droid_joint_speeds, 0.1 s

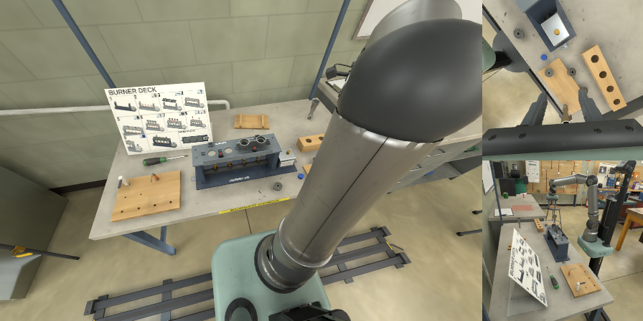R joints 12 7 -31 99 4 75 73, 372 -281 276, 0 0 -100, 89 -45 0, 51. Torso joints 431. Base. Camera 5 135 635, 59 -12 -80, -20 -98 0

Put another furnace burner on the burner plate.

[0.38, 0.30, -0.33, -0.11, 0.20, -0.12, 0.39, 0.53, 0.000, 0.000, 0.000, 0.00]
